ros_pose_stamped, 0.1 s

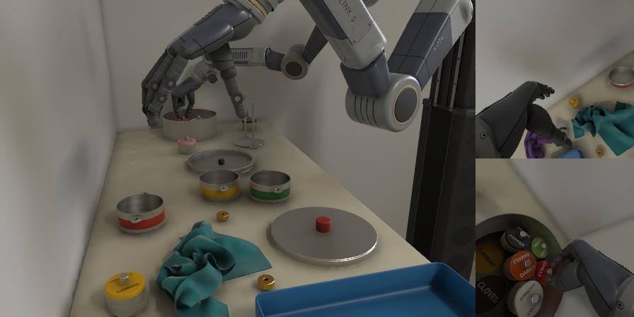R 562 -588 69, 6 -24 -97, 100 9 4, 7, tips 16 31 125, 17 61 126, 7 45 64, -10 42 58, -22 41 52. L 602 350 286, 3 0 -100, -100 0 -3, 96, tips 15 12 123, 21 -106 124, 4 -106 125, -13 -107 122, -28 -104 102. Base. Camera 658 868 404, -19 -92 -34, -98 21 -3
right_pose: {position: {x: 0.5621, y: -0.5879, z: 0.0688}, orientation: {x: 0.670, y: 0.732, z: -0.068, w: 0.101}}
right_gripper: {position: 0.0071}
right_thumb: {thumb_x: 0.0157, thumb_y: 0.0308, thumb_z: 0.1250}
right_index: {index_x: 0.0165, index_y: 0.0611, index_z: 0.1261}
right_middle: {middle_x: 0.0066, middle_y: 0.0446, middle_z: 0.0640}
right_ring: {ring_x: -0.0101, ring_y: 0.0420, ring_z: 0.0576}
right_little: {little_x: -0.0218, little_y: 0.0414, little_z: 0.0524}
left_pose: {position: {x: 0.6023, y: 0.3496, z: 0.2857}, orientation: {x: -0.707, y: 0.708, z: -0.012, w: 0.010}}
left_gripper: {position: 0.0960}
left_thumb: {thumb_x: 0.0150, thumb_y: 0.0120, thumb_z: 0.1231}
left_index: {index_x: 0.0211, index_y: -0.1057, index_z: 0.1242}
left_middle: {middle_x: 0.0040, middle_y: -0.1062, middle_z: 0.1253}
left_ring: {ring_x: -0.0126, ring_y: -0.1069, ring_z: 0.1215}
left_little: {little_x: -0.0282, little_y: -0.1044, little_z: 0.1022}
base: {forward: 0.0000, left: 0.0000, turn_left: 0.000}

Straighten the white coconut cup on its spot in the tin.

right_pose: {position: {x: 0.5571, y: -0.5881, z: 0.0877}, orientation: {x: 0.691, y: 0.714, z: -0.061, w: 0.098}}
right_gripper: {position: 0.0168}
right_thumb: {thumb_x: 0.0157, thumb_y: 0.0238, thumb_z: 0.1240}
right_index: {index_x: 0.0155, index_y: 0.0691, index_z: 0.1251}
right_middle: {middle_x: 0.0066, middle_y: 0.0426, middle_z: 0.0680}
right_ring: {ring_x: -0.0101, ring_y: 0.0420, ring_z: 0.0606}
right_little: {little_x: -0.0208, little_y: 0.0394, little_z: 0.0554}
left_pose: {position: {x: 0.6020, y: 0.3499, z: 0.2859}, orientation: {x: -0.707, y: 0.708, z: -0.012, w: 0.010}}
base: {forward: -0.0002, left: 0.0000, turn_left: 0.000}
